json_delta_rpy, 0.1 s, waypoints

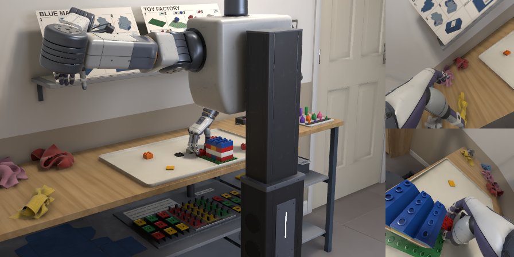R 477 -175 33, 0 0 -100, -4 100 0, 31, tips 15 24 124, 24 69 126, 6 70 125, -11 43 56, -22 42 51. L 380 381 397, 0 0 -100, -100 0 0, 96, tips 15 12 123, 21 -106 124, 4 -106 125, -13 -107 122, -28 -104 102. Base. Camera -1052 956 658, 78 -56 -27, -59 -81 -3

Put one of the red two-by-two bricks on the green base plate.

{"right": {"position": {"x": 16.3, "y": 2.3, "z": 16.5}, "rotation": {"roll": 0.0, "pitch": -0.1, "yaw": 0.0}, "grip": 0.57, "thumb": {"thumb_x": 0.0, "thumb_y": -12.1, "thumb_z": 0.0}, "index": {"index_x": 0.0, "index_y": 12.0, "index_z": 0.0}, "middle": {"middle_x": 0.0, "middle_y": 12.5, "middle_z": 0.0}, "ring": {"ring_x": 0.0, "ring_y": -0.5, "ring_z": 3.5}, "little": {"little_x": 0.5, "little_y": -1.5, "little_z": 3.0}}, "left": {"position": {"x": -0.1, "y": 0.0, "z": 0.0}}, "base": {"forward": 0.0, "left": -0.1, "turn_left": 0.0}}
